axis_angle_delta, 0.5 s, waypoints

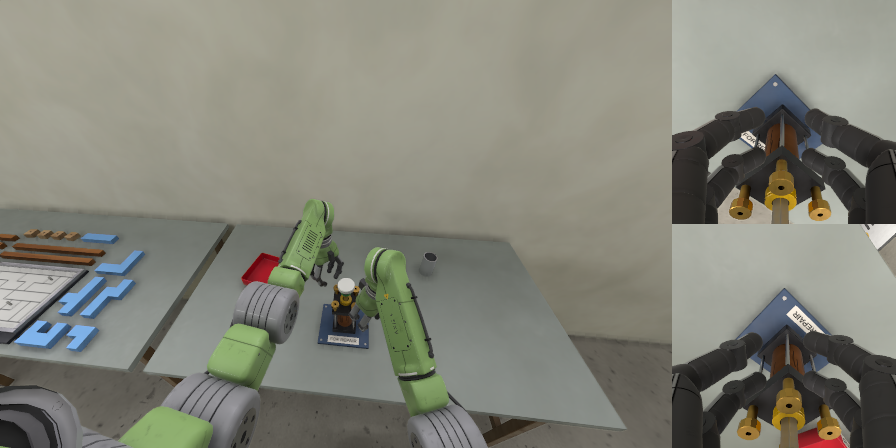R 498 -48 176, 8 8 -99, -71 70 0, 31, tips 18 -24 147, 18 23 147, -18 23 147, -18 -23 147. L 631 88 175, -8 -8 -99, 71 -71 0, 30, tips 18 24 147, 18 -23 147, -18 -23 147, -18 23 147. Base. Camera 120 8 843, 76 7 -64, 10 -100 0

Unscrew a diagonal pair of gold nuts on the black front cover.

right position: 0.9 1.1 -0.3; rotation: 0.82 -0.48 -0.32 0.5; gripper: 3.3; thumb: 0.0 0.0 0.0; index: 0.0 0.1 0.0; middle: 0.0 0.1 0.0; ring: 0.0 -0.1 0.0
left position: -0.7 -0.9 -0.2; rotation: 0.01 0.99 -0.11 0.2; gripper: 3.1; thumb: 0.0 0.1 0.0; index: 0.0 -0.1 0.0; middle: 0.0 -0.1 0.0; ring: 0.0 0.1 0.0
base: 0.0 0.0 0.0
